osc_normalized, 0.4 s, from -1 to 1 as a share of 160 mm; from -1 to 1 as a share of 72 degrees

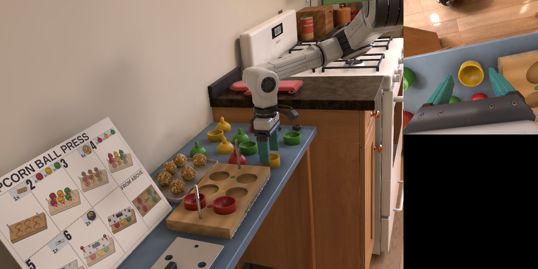R 663 -104 43, 0 0 -100, 13 99 0, 81. Base. Camera 388 1077 598, 36 -86 -36, -93 -33 -14

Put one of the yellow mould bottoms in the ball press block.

[-0.001, 0.001, -0.082, 0.001, 0.002, 0.000, 0.13, 0.000, 0.000, 0.000]
